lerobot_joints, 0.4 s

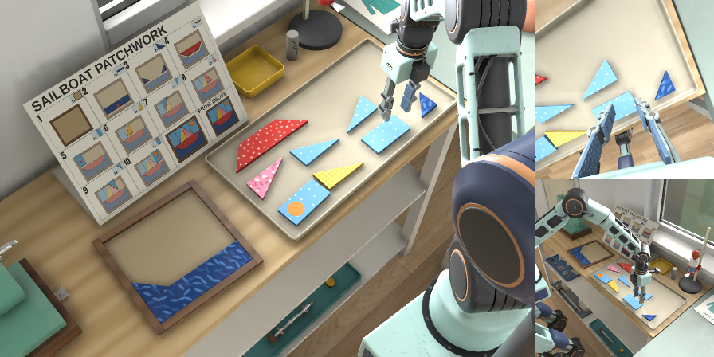R joints 31 47 -3 90 4 44 -29, 488 -299 70, 0 2 -100, -13 -99 -2, 44. Torso joints 345. Base. Camera -101 482 1177, 45 -33 -83, -59 -80 -1
{"j1.pos": 31.5, "j2.pos": 46.8, "j3.pos": -2.9, "j4.pos": 90.2, "j5.pos": 4.2, "j6.pos": 43.7, "j7.pos": -29.1, "grip.pos": 32, "t1.pos": 345.4, "forward.pos": 0.0, "left.pos": 0.0, "turn_left.pos": 0.0}

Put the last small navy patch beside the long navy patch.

{"j1.pos": 38.0, "j2.pos": 55.3, "j3.pos": -4.6, "j4.pos": 74.1, "j5.pos": 5.6, "j6.pos": 51.0, "j7.pos": -29.5, "grip.pos": 32, "t1.pos": 345.4, "forward.pos": -0.1, "left.pos": 0.0, "turn_left.pos": 0.0}
